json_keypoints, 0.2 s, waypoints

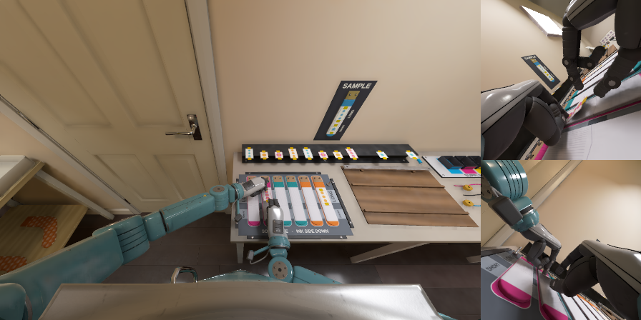R 375 -111 40, 77 0 -64, 64 -12 76, 5, tips 15 32 124, 16 61 125, 6 44 74. L 458 -106 18, 30 -52 -80, -40 69 -60, 0, tips 21 -44 80, 17 -48 124, 6 -44 75. Base. Head 0 50. Camera 110 0 627, 64 0 -77, 0 -100 0
{"right": {"points": [282.7, -111.1, 116.6, 366.6, -109.6, 30.0, 382.7, -112.5, 49.1], "thumb": [14.9, 32.2, 123.9], "index": [15.6, 61.1, 125.1], "middle": [6.3, 43.6, 74.3]}, "left": {"points": [422.0, -43.5, 114.3, 453.9, -98.6, 12.1, 461.9, -112.5, 24.0], "thumb": [20.9, -44.1, 80.3], "index": [17.2, -47.7, 124.3], "middle": [5.8, -44.0, 74.6]}, "base": [0.0, 0.0, 0.000], "head": [0.001, 0.872]}

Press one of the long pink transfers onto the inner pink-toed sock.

{"right": {"points": [284.0, -110.0, 116.2, 368.0, -109.6, 29.6, 384.0, -112.8, 48.8], "thumb": [15.6, 31.7, 123.8], "index": [15.1, 61.5, 125.6], "middle": [6.1, 43.5, 73.4]}, "left": {"points": [422.7, -44.7, 113.8, 454.1, -97.8, 10.4, 462.2, -111.9, 22.1], "thumb": [20.9, -44.2, 80.3], "index": [18.6, -38.6, 121.1], "middle": [5.8, -44.0, 74.5]}, "base": [0.0, -0.6, 0.000], "head": [-0.015, 0.856]}
